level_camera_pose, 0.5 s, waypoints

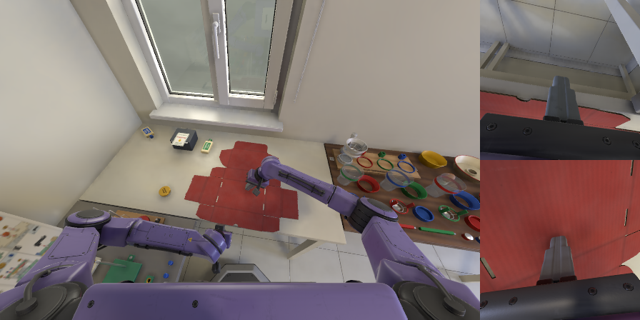R 40 707 390, -40 91 8, -90 -41 14, 0. L -73 725 180, 7 91 40, -99 0 16, 0. Base. Head 0 52. Camera 725, 0 78 62, 100 0 0
R510677347460591508410459514000 L482681295507591540401500516000 B500500500 E500500

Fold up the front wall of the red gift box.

R510679345460591507410459514000 L482684295
